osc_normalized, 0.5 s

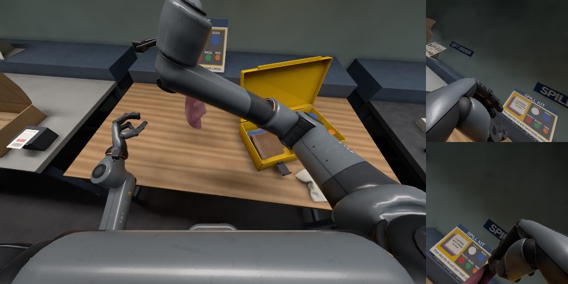R 598 73 495, 67 4 -75, 74 4 67, 0, tips 14 39 124, 23 45 123, 6 48 125, -14 43 56. L 509 286 248, 80 -57 -17, -59 -73 -35, 23, tips 17 -27 124, 25 -67 125, 6 -66 124, -13 -40 67. Base. Head 0 55. Camera 122 0 655, 57 0 -82, 0 -100 0

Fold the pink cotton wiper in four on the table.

[0.000, 0.000, 0.000, 0.000, 0.000, 0.000, 1.00, 0.000, 0.000, 0.000, 0.000, 0.000, 0.000, 0.000, 0.000, 0.000, 0.000, 0.000, 0.000, 0.000, 0.000, 0.000, 0.000, 0.000, 0.000, 0.51, 0.000, 0.000, 0.000, 0.000, 0.000, 0.000, 0.000, 0.000, 0.000, 0.000, 0.000, 0.000, 0.000, 0.000, 0.000, 0.000, 0.000]
